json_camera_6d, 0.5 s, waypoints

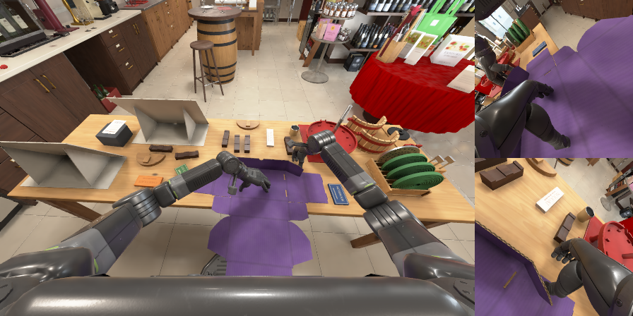R 293 28 781, -1 79 61, 2 -61 79, 56, tips 15 12 124, 21 83 126, 4 83 125, -13 83 122, -27 85 109. L 75 144 715, 3 61 79, -100 2 3, 96, tips 15 12 122, 21 -106 124, 4 -106 126, -13 -107 122, -28 -104 102. Base. Head 0 52. Camera 1466, 0 -62 -78
{"right": {"position": [0.293, 0.028, 0.781], "rotation": [-1.000, -0.019, 0.015, 0.024, -0.613, 0.790], "gripper": 0.056, "thumb": [0.015, 0.012, 0.124], "index": [0.021, 0.083, 0.126], "middle": [0.004, 0.083, 0.125], "ring": [-0.013, 0.083, 0.122], "little": [-0.027, 0.085, 0.109]}, "left": {"position": [0.075, 0.144, 0.715], "rotation": [-0.001, 0.789, -0.614, -0.999, 0.020, 0.027], "gripper": 0.096, "thumb": [0.015, 0.012, 0.122], "index": [0.021, -0.106, 0.124], "middle": [0.004, -0.106, 0.126], "ring": [-0.013, -0.107, 0.122], "little": [-0.028, -0.104, 0.102]}, "base": [0.000, 0.000, 0.000], "head": [0.000, 0.900]}

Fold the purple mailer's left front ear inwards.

{"right": {"position": [0.254, 0.050, 0.763], "rotation": [-0.999, -0.035, 0.030, 0.046, -0.731, 0.681], "gripper": 0.057, "thumb": [0.015, 0.011, 0.124], "index": [0.021, 0.083, 0.125], "middle": [0.004, 0.082, 0.125], "ring": [-0.013, 0.083, 0.122], "little": [-0.027, 0.085, 0.109]}, "left": {"position": [0.072, 0.155, 0.724], "rotation": [0.004, 0.782, -0.623, -1.000, 0.009, 0.005], "gripper": 0.096, "thumb": [0.017, 0.008, 0.123], "index": [0.021, -0.106, 0.124], "middle": [0.003, -0.105, 0.126], "ring": [-0.013, -0.107, 0.122], "little": [-0.028, -0.104, 0.102]}, "base": [0.000, 0.000, 0.000], "head": [0.001, 0.899]}
